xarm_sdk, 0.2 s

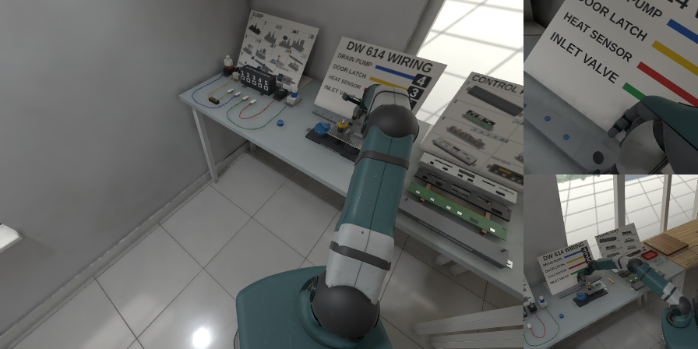R 720 -374 38, 15 14 -98, 69 -73 0, 34, tips 15 13 124, 15 81 125, 6 44 74. Base. Camera 14 159 657, 61 -11 -78, -18 -98 0
arm.set_servo_cartesian([719.8, -374.0, 38.1, -179.9, -11.8, 43.3])
arm.set_gripper_position(302)
arm.move_thumb(15.2, 13.0, 124.4)
arm.move_index(15.0, 80.5, 125.4)
arm.move_middle(6.1, 43.5, 74.5)
base.move(0.0, 0.0, 0.0)

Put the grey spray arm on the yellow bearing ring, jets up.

arm.set_servo_cartesian([719.2, -374.0, 34.9, -180.0, -11.8, 43.2])
arm.set_gripper_position(299)
arm.move_thumb(15.3, 13.3, 124.4)
arm.move_index(15.0, 81.1, 125.4)
arm.move_middle(6.1, 43.5, 73.9)
